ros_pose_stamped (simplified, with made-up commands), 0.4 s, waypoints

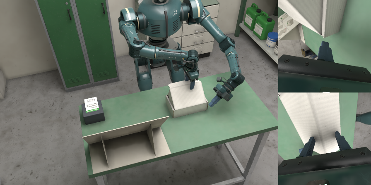R 462 34 972, -7 1 -100, -100 -2 7, 60. L 592 123 892, 12 -72 -68, 16 69 -71, 0. Base. Camera 1581 -503 2122, -70 14 -70, 26 96 -6
right_pose: {position: {x: 0.4619, y: 0.0343, z: 0.9725}, orientation: {x: 0.712, y: -0.701, z: -0.030, w: 0.022}}
right_gripper: {position: 0.0604}
left_pose: {position: {x: 0.5918, y: 0.1227, z: 0.8917}, orientation: {x: 0.052, y: 0.915, z: -0.391, w: 0.086}}
left_gripper: {position: 0.0000}
base: {forward: 0.0000, left: 0.0000, turn_left: 0.000}

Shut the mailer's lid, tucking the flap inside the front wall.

right_pose: {position: {x: 0.4619, y: 0.0344, z: 0.9718}, orientation: {x: 0.712, y: -0.701, z: -0.029, w: 0.021}}
right_gripper: {position: 0.0602}
left_pose: {position: {x: 0.5844, y: 0.0831, z: 0.8756}, orientation: {x: 0.031, y: 0.921, z: -0.388, w: 0.034}}
left_gripper: {position: 0.0025}
base: {forward: -0.0001, left: -0.0001, turn_left: 0.000}
